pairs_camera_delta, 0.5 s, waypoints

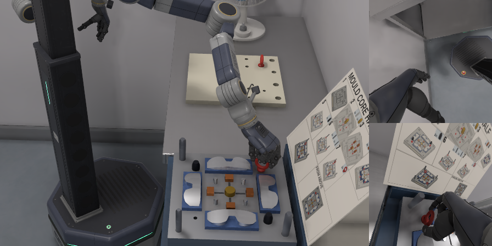R 228 111 1481, -2 78 63, 84 35 -41, 26, tips 13 18 124, 15 73 125, 6 45 63, -10 43 56, -22 42 51. L -391 -372 2125, -64 72 25, -57 -23 -79, 96, tips 15 12 123, 21 -106 124, 4 -106 125, -13 -107 122, -28 -104 102. Base. Camera 1087, 1 -79 -62

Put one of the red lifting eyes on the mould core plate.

R: position x=+0 y=+1 z=+1 grip=+8 thumb thumb_x=+1 thumb_y=-5 thumb_z=+0 index index_x=+0 index_y=+7 index_z=+0 middle middle_x=+0 middle_y=-1 middle_z=+7 ring ring_x=+1 ring_y=-3 ring_z=+3 little little_x=+1 little_y=-2 little_z=+5 | L: position x=+0 y=+0 z=+0 | base forward=+0 left=+0 turn_left=+0.0
